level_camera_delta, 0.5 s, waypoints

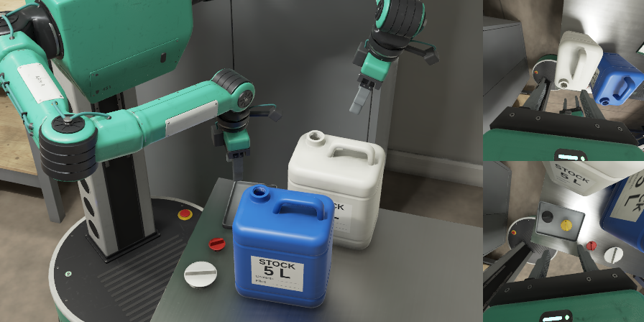R -48 1188 1310, -1 100 1, 23 1 -97, 55. L 214 996 1300, -27 96 10, -33 0 -95, 70. Camera 1339, -2 67 74, 100 3 0

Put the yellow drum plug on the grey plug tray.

done
